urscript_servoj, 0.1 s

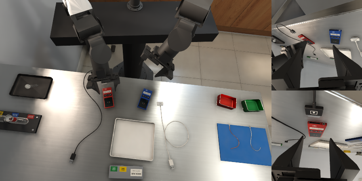R joints 23 13 120 4 101 11, 466 -150 36, 69 9 -72, -13 99 0, 62. L joints 31 16 99 28 72 10, 412 21 102, 33 -55 -76, 52 78 -34, 75. Camera 685 -70 588, -36 6 -93, 7 100 4
servoj([0.4083, 0.2280, 2.0931, 0.0766, 1.7600, 0.1986]) # right
rq_move(44) # right
servoj([0.5406, 0.2774, 1.7287, 0.4924, 1.2635, 0.1684]) # left
rq_move(0) # left

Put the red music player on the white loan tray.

servoj([0.4030, 0.2521, 2.0781, 0.0639, 1.7574, 0.1954]) # right
